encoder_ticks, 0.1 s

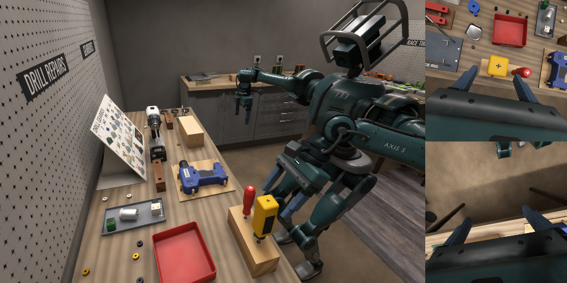R joints 93 62 -81 121 97 -99 59, 381 -252 168, 0 0 -100, 0 100 0, 110. L joints 99 62 -85 92 81 -77 30, 572 354 226, 48 -1 -88, -2 -100 0, 79. Torso joints 359. Base. Camera 840 653 592, -28 -82 -50, -95 30 3
3101,2759,1131,3420,3151,917,2716,110,3177,2751,1077,3100,2967,1169,2393,79,359,0,0,2048

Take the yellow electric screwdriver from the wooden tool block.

3100,2759,1131,3419,3151,917,2716,110,3142,2734,1070,3073,2949,1208,2387,79,359,0,0,2048
